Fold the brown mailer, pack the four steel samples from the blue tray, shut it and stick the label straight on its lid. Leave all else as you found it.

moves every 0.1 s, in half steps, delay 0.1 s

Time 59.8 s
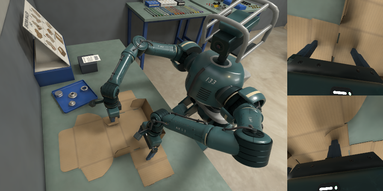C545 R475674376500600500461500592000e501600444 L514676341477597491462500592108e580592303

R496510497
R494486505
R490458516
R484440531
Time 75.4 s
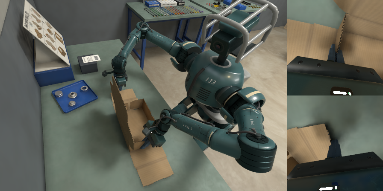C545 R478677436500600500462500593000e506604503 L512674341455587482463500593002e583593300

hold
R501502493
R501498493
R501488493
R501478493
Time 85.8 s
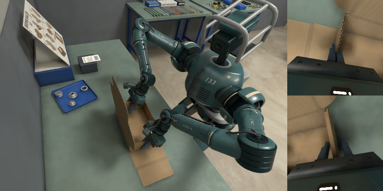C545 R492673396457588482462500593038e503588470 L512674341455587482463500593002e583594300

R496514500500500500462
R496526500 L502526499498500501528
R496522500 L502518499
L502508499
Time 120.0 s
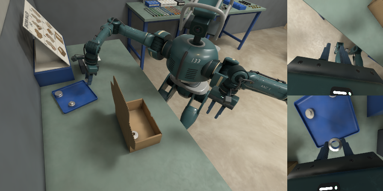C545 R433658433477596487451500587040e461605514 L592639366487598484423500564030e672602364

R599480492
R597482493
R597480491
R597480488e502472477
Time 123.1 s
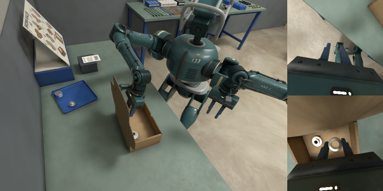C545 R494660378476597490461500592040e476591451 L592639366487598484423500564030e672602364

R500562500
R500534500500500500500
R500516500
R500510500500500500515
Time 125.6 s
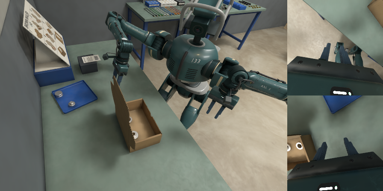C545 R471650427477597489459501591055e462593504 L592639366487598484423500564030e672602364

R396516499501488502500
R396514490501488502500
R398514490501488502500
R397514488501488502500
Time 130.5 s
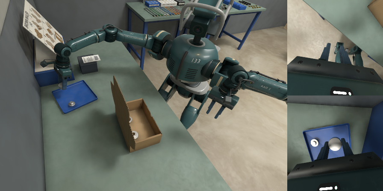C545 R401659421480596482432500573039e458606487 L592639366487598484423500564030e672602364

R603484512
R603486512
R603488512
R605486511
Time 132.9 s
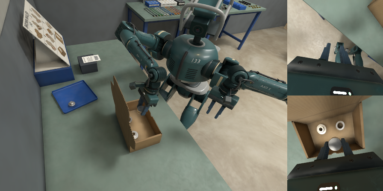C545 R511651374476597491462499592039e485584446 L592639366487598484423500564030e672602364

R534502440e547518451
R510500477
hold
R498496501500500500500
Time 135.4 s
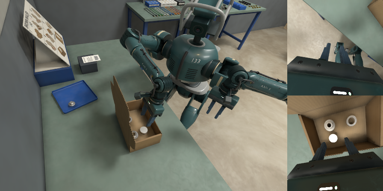C545 R515653368476596489461500592059e492588437 L592640366487598484423500564030e672602364

R453478583e444476574
R447494586e442486579
R444502587e445494585
R443502590e449500589
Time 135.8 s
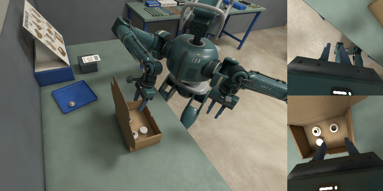C545 R504649387476596489461500592059e480582453 L592640366487598484423500564030e672602364

R443502590e453504592
R442502588e459508595
R445502589e464514600
R444502587e471520601
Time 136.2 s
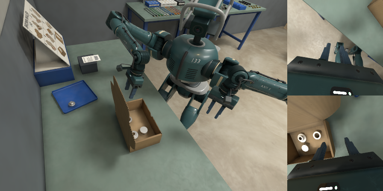C545 R491649406476597489461501592059e469583474 L592640366487598484423500564030e672602364

R438502586
R432502578
R417502554
R406504528
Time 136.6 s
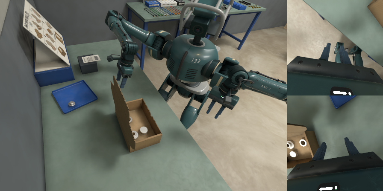C545 R477649424476597489461501592059e463589497 L592639367487598484423500564030e672602364

R400508502e497518524
R401508481
R408506471501496502500
R419510470501490502500
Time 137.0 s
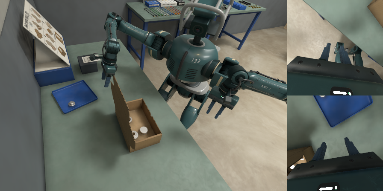C545 R455651423477597490461500592059e462595504 L592639366487598484423500564030e672602364

R438508476499480503500
R457506482498470501500
R467506483498464501500
R467508483499464503500
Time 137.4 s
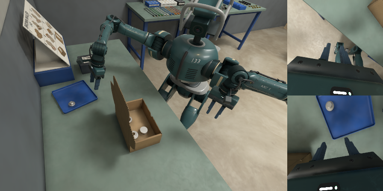C545 R443652419479597486445500583059e460597501 L592639366487598484423500564030e672602364

R467508483501464502500
R467508483500464500500e498504492
R468508482498464501500
R468508482498464501500
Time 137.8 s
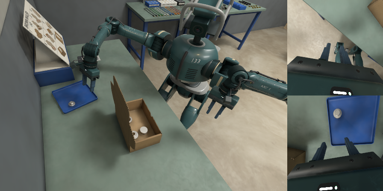C545 R435654415483597480424500565059e460599500 L592639366487598484423500564030e672602364

R467510483500464500500
R467510483501462502500
R467508483501462502500
R468508482500464500500
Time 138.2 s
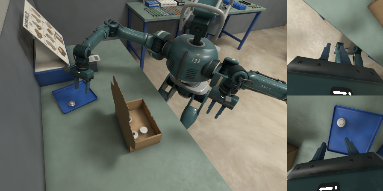C545 R428656411490597477409500541059e459602496 L592639366487598484423500564030e672602364

R468510482498464501500
R467510483499464503500
R468508485501464502500
R468510482500464500500e503510458
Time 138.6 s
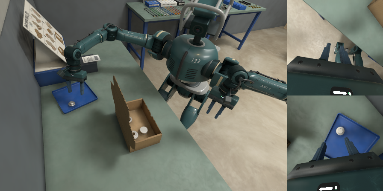C545 R421658407496597474401500514059e458605489 L592639366487598484423500564030e672602364

R468510482500464500500e506508450
R469508484501466502500
R482506491499480503500
R495502498498494501500
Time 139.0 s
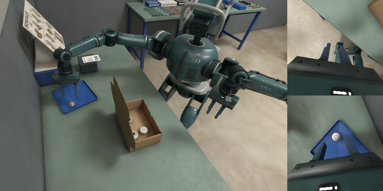C545 R414660404503597474401500488059e459608478 L592640366487598484423500564030e672602364

hold
R500500500
R499508498
R501546493
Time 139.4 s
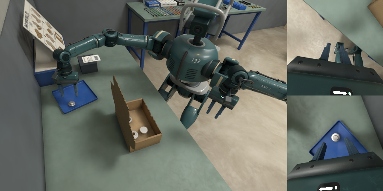C545 R414661404503596474401500487059e459608477 L592639366487598484423500564030e672602364

R502582486
R501572488
R500540496
R500516500
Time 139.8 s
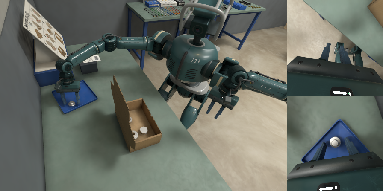C545 R414674402503596474401500487059e459614475 L592639366487598484423500564030e672602364

hold
hold
R500502500500500500460
R500502500500500500460
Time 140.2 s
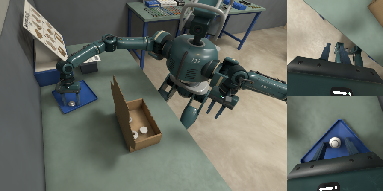C545 R414675402503596474401500487058e459615475 L592639366487598484423500564030e672602364

R498502501501500502460
R498502501500500500460
R498502501500500500464
hold
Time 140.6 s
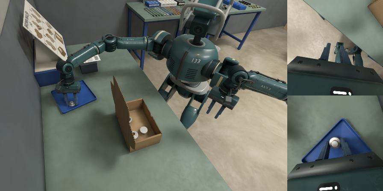C545 R414675402504596474401500487035e459615475 L592639366487598484423500564030e672602364

hold
hold
R506458504
R516416510e498454523
R540408522e498446553
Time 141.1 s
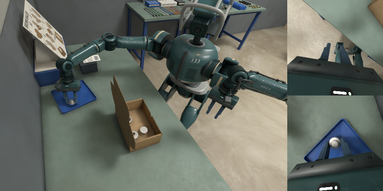C545 R415669402503597474401500487035e459614476 L592640366487598484423500564030e672602364

R564432537e495458574
R577456546
R587468547
R591474550
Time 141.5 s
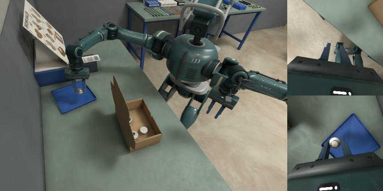C545 R429656411502597474401499487035e458605492 L592639366487598484423500564030e672602364

R593476549
R594480544e511494560
R597484540
R600488536
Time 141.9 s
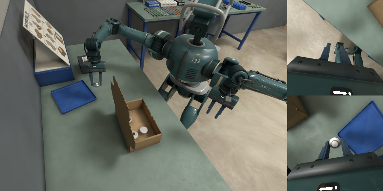C545 R450651421502596474401499487035e460604508 L592639366487598484423500564030e672602364

R601492529
R597494513501502497500
R589494497501506497500
R562496489501518497500
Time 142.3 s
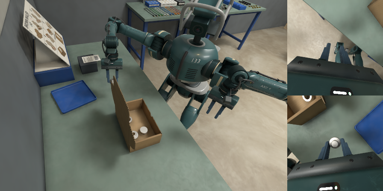C545 R471649426502597474401500489035e461604515 L592639366487598484423500564030e672602364

R536498486499532498500e501478479
R524500485499536498500
R521498485500536500500
R520498483500536500500
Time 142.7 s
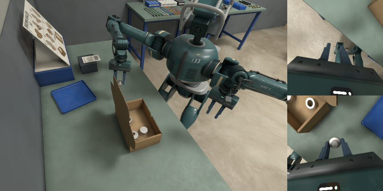C545 R480649423497597474401500512035e461600510 L592639366487598484423500564030e672602364

R519498479500536500500
R518500477500536500500
R519500477499536498500
R519500475499538498500e507472456
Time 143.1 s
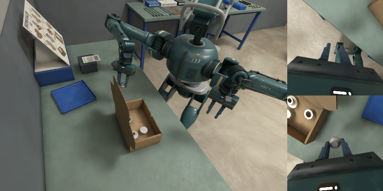C545 R484649418489597477410500543035e461594500 L592639366487598484423500564030e672602364

R516498474500538500500e509468452
R515498472500536500500e511472452
R518500473499536498500
R518500473499536498500
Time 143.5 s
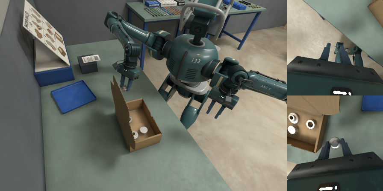C545 R487649413483597480423500564035e463589492 L592640366487598484423500564030e672602364

R516498474500536500500
R516500474500536500500
R518500473498536501500
R519500472498536501500
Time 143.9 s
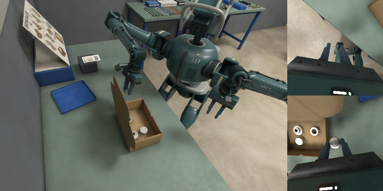C545 R492649406478597486447500585035e467584478 L592639366487598484423500564030e672602364

R524502468500532500500
R539504449500520500500e533486429
R556504426e545488412
R565506417e549498407
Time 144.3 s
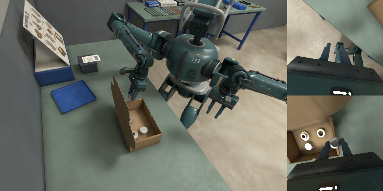C545 R498650397475596490462500592035e472582467 L592639366487598484423500564030e672602364

R559508422e550506418
R536506452e532504452
hold
R500496500499500498500
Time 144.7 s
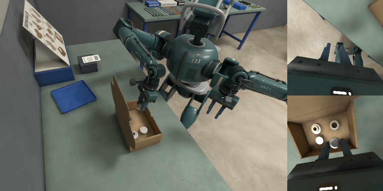C545 R509651383475596490462500592035e482582450 L592639366487598484423500564030e672602364

R498498501
hold
R498506501
R493540499
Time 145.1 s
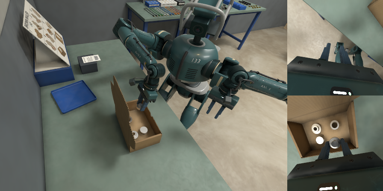C545 R509651383476597490462500592035e482582450 L592640366487598484423500564030e672602364

R489578497
R489594497e492540480
R495588498e496536479
R498562501e497528486
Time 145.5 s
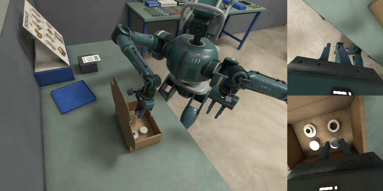C545 R507668383476597490462500592035e480589447 L592639366487598484423500564030e672602364

R501534502e498518492
R500516500e500508496
R500510500500500500515
hold
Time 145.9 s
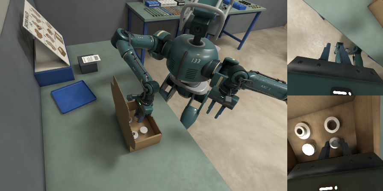C545 R506675383476597490462500592035e479593445 L592639366487598484423500564030e672602364

R500504500
hold
hold
hold
R502462504
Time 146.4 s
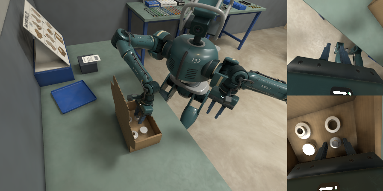C545 R507675383476597490462500592049e480593445 L592640366487598484423500564030e672602364

R505420504
R507400505e507452526
R505406511e507452528
R499422532500494500500
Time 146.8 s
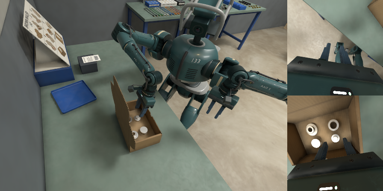C545 R508659384476597490462500592050e480587449 L592640366487598484423500564030e672602364

R489440557502488499500
R478462576502484499500
R472480586502482499500
R471488592502482499500e461502594
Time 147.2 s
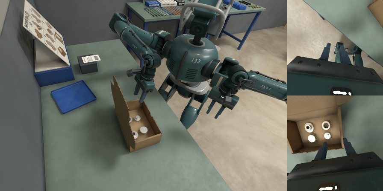C545 R505647397478597488453500588050e475580462 L592640366487598484423500564030e672602364

R472490593502482499500e466506601
R472490593504480498500e468516604
R471488592504480498500e473526606
R471488592502482499500e480534609
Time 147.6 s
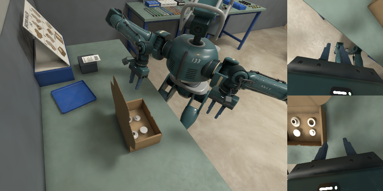C545 R497644420481597486439500579050e466584490 L592640366487598484423500564030e672602364

R471490592502482499500e486542613
R471490592504482498500e494550611
R471488592504482498500e502560609
R472488593504480498500e510570607
